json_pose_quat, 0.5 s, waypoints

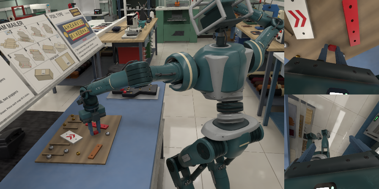R 312 -310 321, 0 0 -100, 0 -100 0, 110. L 141 622 33, -1 0 -100, 16 -99 -1, 25. Base. Camera -787 800 646, 82 -38 -43, -44 -90 -5
{"right": {"position": [0.312, -0.310, 0.321], "rotation": [0.001, -1.000, 0.000, 0.000], "gripper": 0.110}, "left": {"position": [0.141, 0.622, 0.033], "rotation": [0.003, -0.997, -0.082, 0.006], "gripper": 0.025}, "base": [0.000, 0.000, 0.000]}

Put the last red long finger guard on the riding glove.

{"left": {"position": [0.211, 0.570, 0.077], "rotation": [0.000, -1.000, -0.010, 0.005], "gripper": 0.015}}
